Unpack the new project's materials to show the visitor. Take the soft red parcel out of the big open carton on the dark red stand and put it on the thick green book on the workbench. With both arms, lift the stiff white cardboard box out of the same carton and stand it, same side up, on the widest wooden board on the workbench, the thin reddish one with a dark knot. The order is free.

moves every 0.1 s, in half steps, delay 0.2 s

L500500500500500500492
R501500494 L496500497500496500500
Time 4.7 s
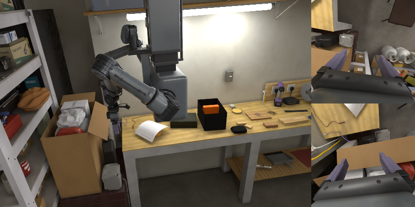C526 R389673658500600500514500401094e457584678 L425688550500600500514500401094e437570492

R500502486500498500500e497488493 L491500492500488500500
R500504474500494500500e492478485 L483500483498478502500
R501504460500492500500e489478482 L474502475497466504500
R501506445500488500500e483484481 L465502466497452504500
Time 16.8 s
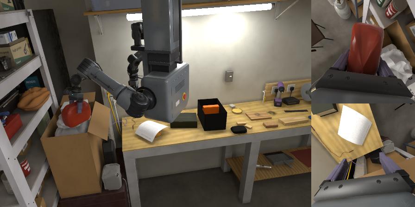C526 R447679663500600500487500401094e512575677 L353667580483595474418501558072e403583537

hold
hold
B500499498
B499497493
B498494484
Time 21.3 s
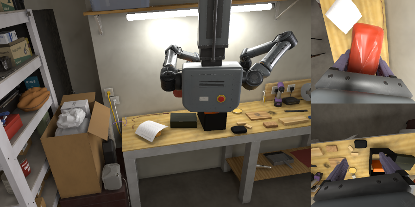C526 R659679655500600500403500478094e695575599 L547691713470595504517501599072e525597657

L498594500500492500500
L500592500e511576508
L502590500e510582504
L500586500e509582497
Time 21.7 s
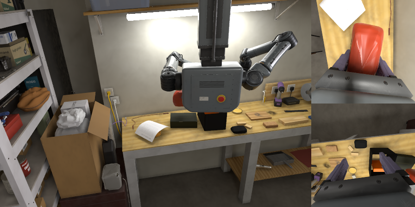C526 R659679655500600500403500478094e695575599 L547713712469595502510501600072e527611660

L500580500
L500566502
L502554500
L500538502e510542489
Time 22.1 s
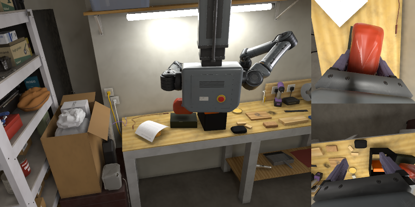C526 R659679655500600500403500478094e695575599 L547733712469595502509501600072e530629660

L500526502
L500516502
L502510502502500500522
L500508500
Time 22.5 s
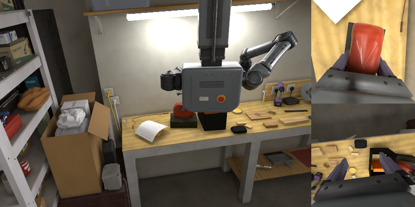C526 R659679655500600500403500478094e695575599 L547743712469595502509501600072e534639657

hold
hold
hold
hold
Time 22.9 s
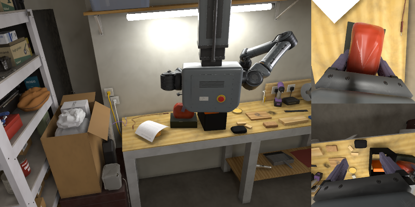C526 R659679655500600500403500478094e695575599 L547744712469595502509501600082e535640657

hold
hold
R500500500500500500460 L500490500
R500500500500500500460 L500478500
R500500500500500500460 L500458502
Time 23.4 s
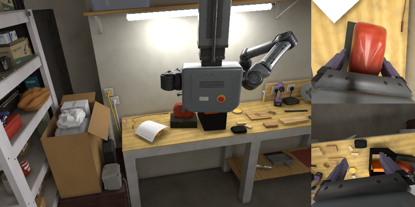C526 R659679655500600500403500478094e695575599 L547744712469595502509500600094e534640657

R500500500 L500438500
R500500500500500500460 L502418500
R500500500500500500460 L502408500500500500460
R500500500500500500460 L510414502502506500460
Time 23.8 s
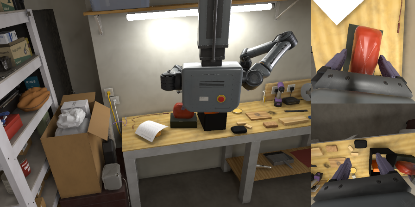C526 R659679655500600500403500478067e695575599 L547735712469595503509500600094e530633659

R500500500500500500462 L519428505504514503460
L533446510508522503500
L543462511510528504460
L549468512511532506460
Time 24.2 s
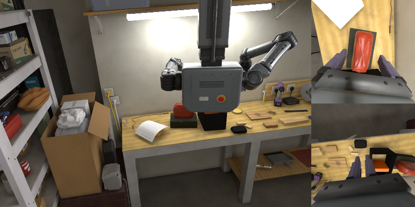C526 R659679655500600500403500478009e695575599 L549717713469595506514498599091e526619661

L550470514513532506460
L550472514513532504460
L550470516512534504466
L550470514511534506500
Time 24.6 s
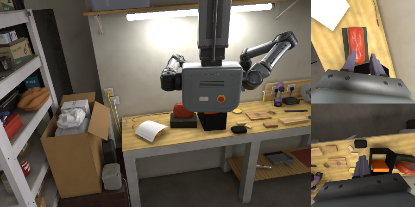C526 R659679655500600500403500478000e695575599 L559709716468592522537491593034e530613660

L553470513513532506500
L551470512513532504500
L552470515512534504500
L552470515512534504500
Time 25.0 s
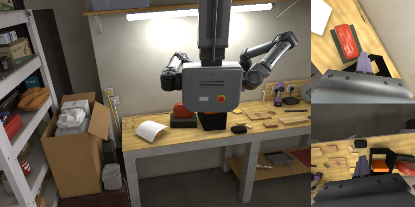C526 R659679655500600500403500478000e695575599 L569703719472589536557486581000e535608658

L555470513513532504500e511486494
L553470513513532504500e509488495
L553470513511534506500e503492496
L553470513513534506500e500496498
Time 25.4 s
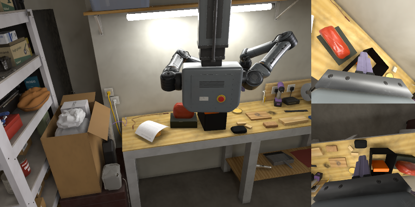C526 R659679655500600500403500478000e695575599 L582696722481583552578481560000e538604656

L553470511513532504500e503490496
L555468511513532504500e503486494
L555468513512532504500e509484493
L551472510512532504500e503484494
